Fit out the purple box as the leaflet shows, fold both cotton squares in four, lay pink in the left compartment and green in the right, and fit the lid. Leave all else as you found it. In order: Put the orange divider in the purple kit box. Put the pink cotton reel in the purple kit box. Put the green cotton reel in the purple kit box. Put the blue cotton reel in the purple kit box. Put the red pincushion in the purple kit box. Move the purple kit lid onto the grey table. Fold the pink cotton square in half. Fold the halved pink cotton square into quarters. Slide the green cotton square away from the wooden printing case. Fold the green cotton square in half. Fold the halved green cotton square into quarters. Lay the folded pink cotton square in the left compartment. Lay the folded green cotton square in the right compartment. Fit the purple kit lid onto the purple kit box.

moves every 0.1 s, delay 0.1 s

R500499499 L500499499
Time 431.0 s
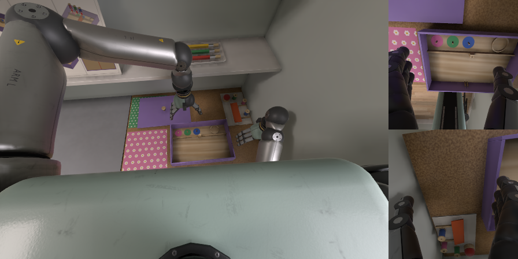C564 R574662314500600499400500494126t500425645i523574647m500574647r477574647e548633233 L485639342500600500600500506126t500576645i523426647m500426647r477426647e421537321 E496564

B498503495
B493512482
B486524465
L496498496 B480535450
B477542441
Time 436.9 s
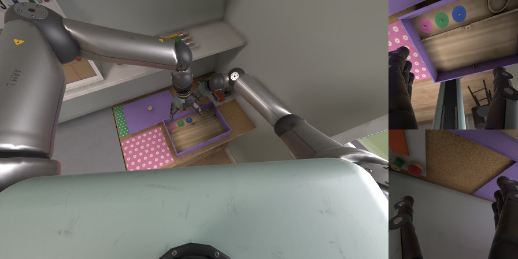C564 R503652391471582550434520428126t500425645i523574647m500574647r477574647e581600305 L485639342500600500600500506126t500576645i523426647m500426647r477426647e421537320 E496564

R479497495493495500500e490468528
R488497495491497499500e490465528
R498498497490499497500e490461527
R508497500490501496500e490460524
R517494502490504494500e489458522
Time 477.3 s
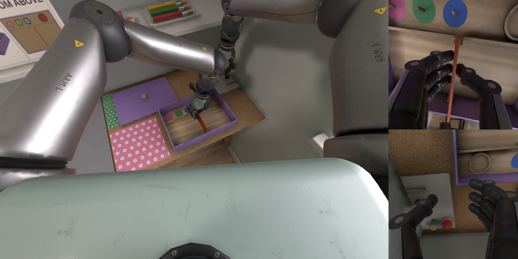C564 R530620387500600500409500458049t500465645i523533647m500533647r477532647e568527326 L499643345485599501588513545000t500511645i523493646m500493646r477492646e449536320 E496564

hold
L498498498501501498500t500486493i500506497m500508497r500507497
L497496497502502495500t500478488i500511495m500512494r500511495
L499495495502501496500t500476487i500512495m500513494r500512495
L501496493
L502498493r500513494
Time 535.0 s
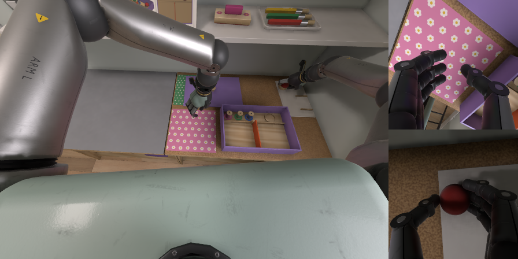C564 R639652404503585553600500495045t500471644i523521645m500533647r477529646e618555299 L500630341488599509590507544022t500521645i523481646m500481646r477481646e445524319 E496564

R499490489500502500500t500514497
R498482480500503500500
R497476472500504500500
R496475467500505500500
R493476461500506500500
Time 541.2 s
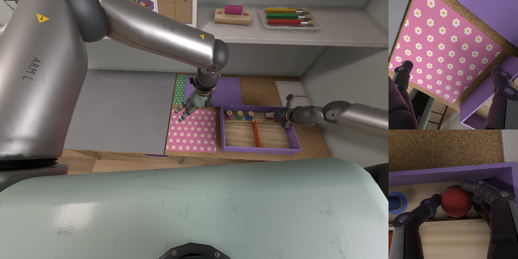C564 R603652346503585553600500495044t500473645i523520645m500535647r477542647e639550255 L501630343488599510590507542124t500572646i523398629m500430647r477398629e446524319 E496564

Rt500499500i500502500m500501500r500502500 L504500509502505500500t500490499m500510499
Rt500499500i500502500 L504500510503505499500t500492499m500510499
Rt500497500i500504500m500503500r500504500 L505500512503506499500t500493500m500510500
Rt500490500i500510501m500506500r500507500 L505500514503507500500t500494500m500511500
R499498500t500489500i500514501m500505499r500506500 L506500515503508500500t500494500m500511500
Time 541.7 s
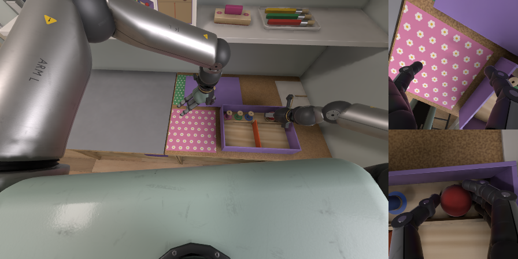C564 R603652346503585553600500495050t500470645i523524645m500538647r477544647e639550255 L504631350490598516594505533096t500559645i523397629m500446646r477398629e449524319 E496564

R499495500t500492500i500512501m500503499r500503500 L507500516504508499500t500493500m500512500
R499491500m500500499r500499500 L507500516504508499500t500492500m500512500
R499489499i500504501m500498500r500498500 L507500516504508499500t500491500m500512500
R499489499m500497500r500497500 L507500516504508500500t500491500m500511500
R499489499r500497500 L507501517504509500500t500491499m500505500
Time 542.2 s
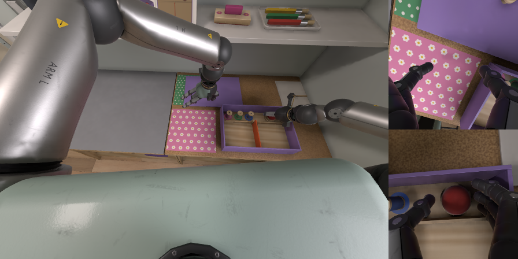C564 R603649346503585553600500495061t500461645i523537646m500540647r477547647e639550253 L508632359493597523598502518068t500549645i523397629m500463646r477398629e453525318 E496564

R500490499r500497500 L507501517504509499500t500491499m500504500
R499489499r500497500 L507500516504508499500t500491500
R499487499r500497500 L506500516504508500500t500491500e505506500
R499486499r500497500 L506500517504508500500t500495500e503512502
R499487499r500497500 L507501517504508499500t500495500
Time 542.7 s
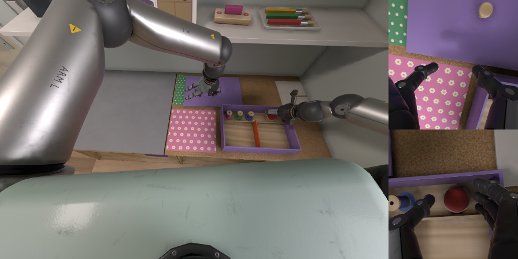C564 R603644347502585553600500495060t500461645i523538647m500538647r477543647e640549251 L512632369498595530600502502051t500537645i523397629m500468646r477398629e455528319 E496564

R499487499r500497500 L506501516503508499500t500499500m500502500
R499486499r500497500 L507500516504508500500t500494499i500503502m500510498r500503502e504511501
R499487499r500497500 L507500516504508500500t500498500i500499500m500500501r500500499e502512501
R500486499 L506501516504508499500t500496499i500500501m500504499r500500501e503510501
R500485499r500498500 L506502516504508499500t500500501i500498499m500495501r500498498e504508500
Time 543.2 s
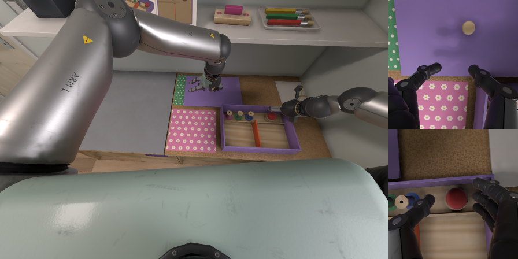C564 R603638346502585553600501495060t500461645i523538647m500538647r477540647e640549249 L517633378503593536599501488042t500533644i523399630m500474646r477400631e456532319 E496564

R499486499e500503499 L505502515504508500500r500499500e504513502
R499486499 L505503515504509500500r500499500e502517502
R499486499 L505504514504508500500
R499488498 L504504512504507500500
R499489499 L503505509503506500500e503511500
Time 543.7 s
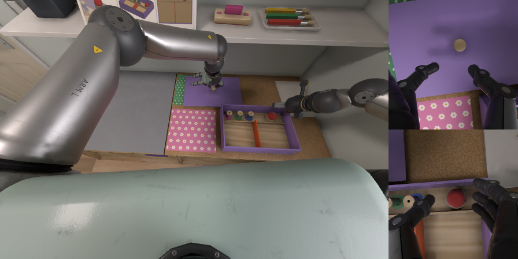C564 R603630346502585553600500495060t500461645i523538647m500538647r477538647e640549246 L521635388510591541596503472046t500533645i523397629m500469647r477398629e457538319 E496564

R499491499 L501506506503505500500e500513501
R499491499 L501508504503504500500r500499499e499514501
R499490499 L500508504503504500500e499513501
R499491499e500500502 L500508503502504500500e502511501
R499495499e500503502 Le503508501
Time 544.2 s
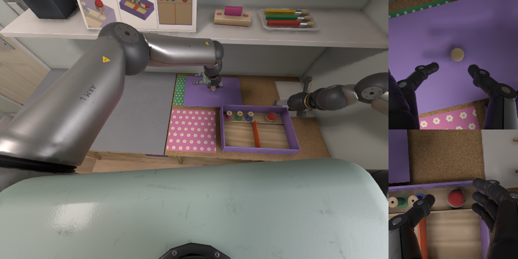C564 R603626346502585553600501495060t500461645i523538647m500538647r477538647e640549246 L522640392513588545593505463046t500533645i523397629m500469647r477399630e456545320 E496564

Re499503502 L500500499r500498498
hold
hold
L503508502
L506516506e514526495
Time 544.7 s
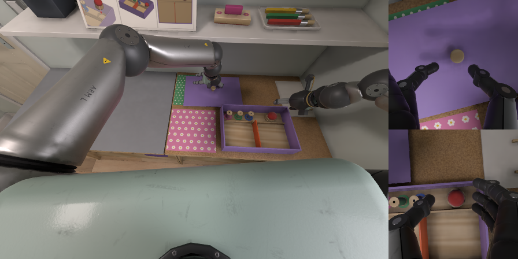C564 R603624346502585553600501495060t500461645i523538647m500538647r477538647e640549246 L522640392514588545592505462046t500533645i523397629m500469647r477399631e458546320 E496564

L507519506e516530494
L504520506e518528493
L503518506e518524491
L501516504501500500500
L500509502
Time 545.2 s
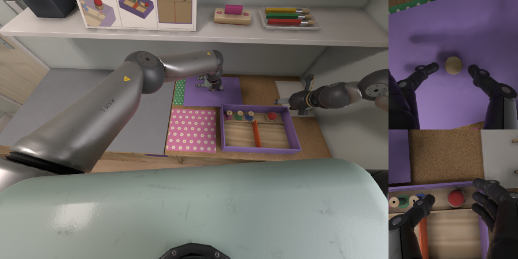C564 R603625346502585553600501495060t500461645i523538647m500538647r477538647e640549246 L526651396514588545592505462046t500533645i523397629m500469647r477399631e465559316 E496564

hold
hold
Lt500499500
Lt500498500m500502500r500498498
Lt500494500m500505500
L498501498t500491500m500509500
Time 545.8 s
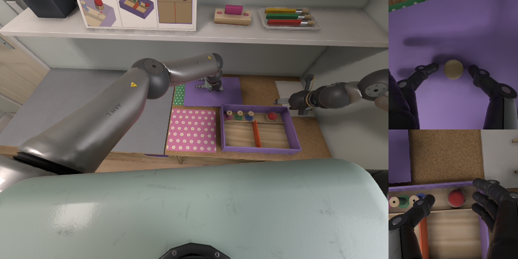C564 R603625347502585553600501495060t500461645i523538647m500538647r477538647e640549246 L526652397514588545592505462045t500533645i523397629m500470647r477399631e466560316 E496564

Lt500488500m500511500r500498498
Lt500487500m500512500
Lt500487500m500511500
Lt500496499m500502499
Lt500492496i500502501m500514493r500499499
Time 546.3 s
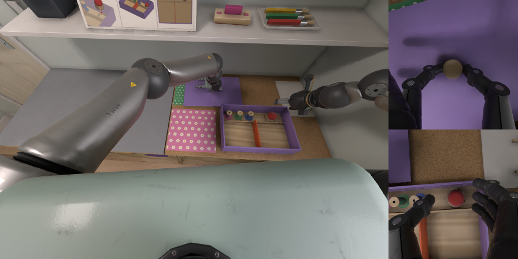C564 R603625347502585553600501495060t500461645i523538647m500538647r477538647e640549246 L526653397514588545592505462020t500520646i523397629m500482648r477400631e466560316 E496564

Lt500484492i500505504m500528485r500502502
Lt500477489i500506505m500535480r500505504
Lt500481491i500506505m500531483r500507505
Lt500480491i500506505m500533481r500507505
Lt500481491i500507505r500507505
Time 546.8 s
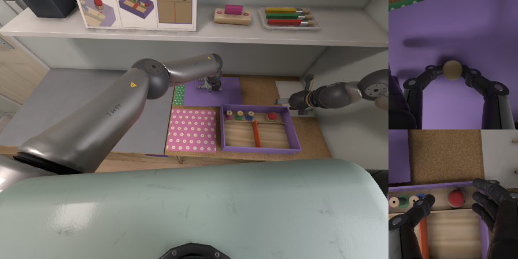C564 R603625346502585553600501495060t500461645i523538647m500538647r477538647e640549246 L526653397514588545592504462014t500517643i523404635m500485645r477406637e466560316 E496564

Li500507504r500507504
Li500507504r500506504
Li500507504r500504503
Li500507504r500505502
Li500507504r500501500
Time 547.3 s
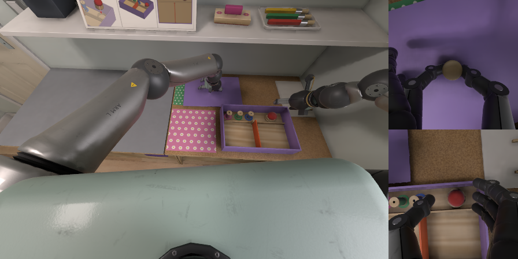C564 R603625346502585553600501495060t500461645i523538647m500538647r477538647e640549246 L526653397514588545592505462014t500517643i523413641m500485645r477414642e466560316 E496564

hold
Li500504502r500504502
hold
hold
L499496498
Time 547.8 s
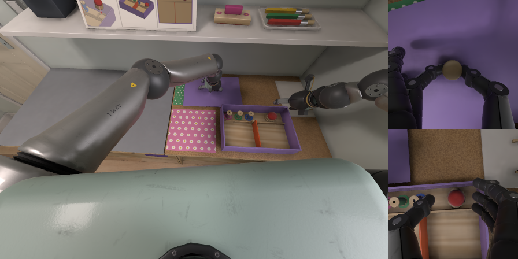C564 R603625346502585553600501495060t500461645i523538647m500538647r477538647e640549246 L526653397514588545592505462014t500517643i523421645m500485645r477417643e466560316 E496564

L498486498
L494477499
L478480499
L461486498t500484493i500502500m500530483r500504502
R498498499 L450492498t500481492i500501500m500533481
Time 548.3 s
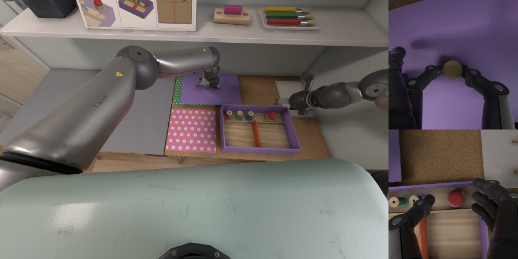C564 R603625346502585553600501495060t500461645i523538647m500538647r477538647e640549246 L517646397513588545592506462014t500517643i523422645m500485645r477417643e453552320 E496564

L446497498
L446499497
L447498497
L448498495
L448498492
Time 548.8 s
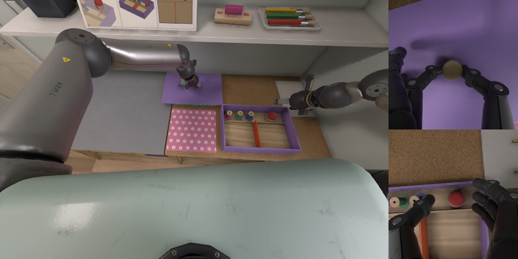C564 R603624346502585553600501495060t500461645i523538647m500538647r477538647e640549245 L492645396513588545592505462014t500517643i523423645m500485645r477418643e431548322 E496564

L449498486
L450499479
L454499475500498500500
L456499472500495500500
L458499474500489500500
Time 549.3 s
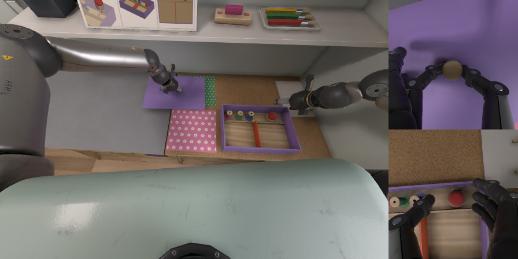C564 R604624346502585553600501495060t500461645i523538647m500538647r477538647e640549245 L463645385512588546594505466014t500517643i523423645m500485645r477418643e401543315 E496564

L461498477500485500500
L464499480499483500500
L467499482499482500500
L467499483500481500500
L467499483500482501500
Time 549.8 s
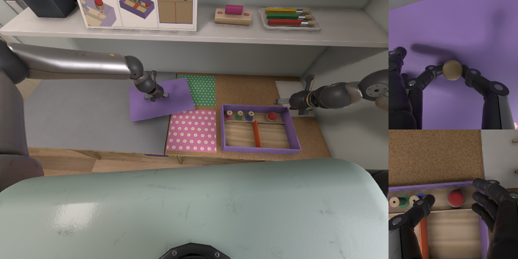C564 R604624346502585553600501495060t500461645i523538647m500538647r477538647e641549246 L445645376499588547600505493014t500517643i523423645m500485645r477418643e391542310 E496564

L467499483500482501500
L468499483500482500500
L467499483500482500500
L468499483500482500500
L467498483500482500500
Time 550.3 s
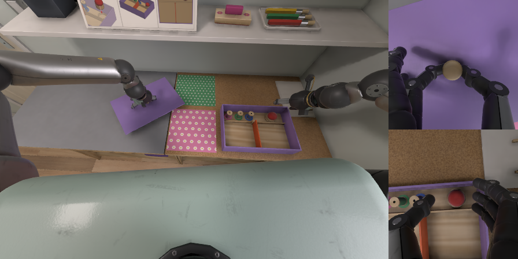C564 R604624346502585553600501495060t500461645i523538647m500538647r477538647e641549246 L425645366482588544595505531014t500517643i523423645m500485645r477418643e382543304 E496564

L468499483500482500500
L467499483500482501500
L467499483500482501500
L468498484500482500500
L468498484500482500500t500482492m500533480e493498495
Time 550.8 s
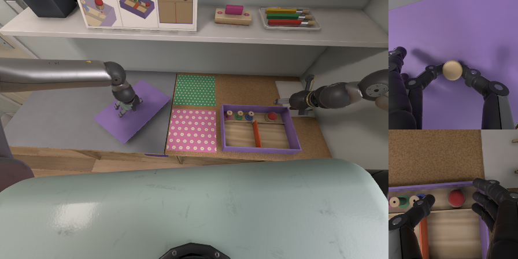C564 R604624346502585553600501495060t500461645i523538647m500538647r477538647e641549246 L407645358468588535579504561014t500517643i523423645m500485645r477418643e376544299 E496564

L468498484499482500500
L467499483499482500500
L467499483500482501500
L467499483500482501500
L468499483500482500500
